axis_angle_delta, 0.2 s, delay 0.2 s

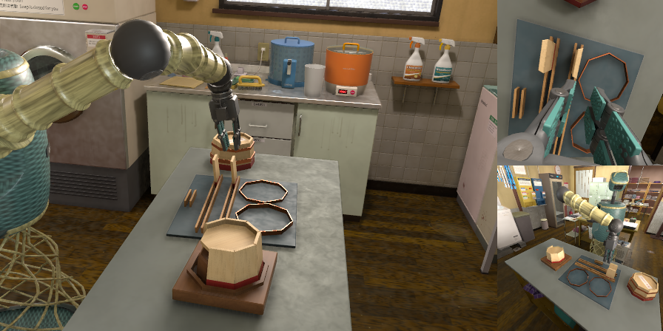R 747 -47 183, 20 -2 -98, 89 -41 19, 24. Camera 428 -1408 724, 25 88 -40, 97 -25 4

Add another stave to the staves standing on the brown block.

position: 1.2 4.5 -2.8; rotation: -0.20 0.75 0.62 7.0
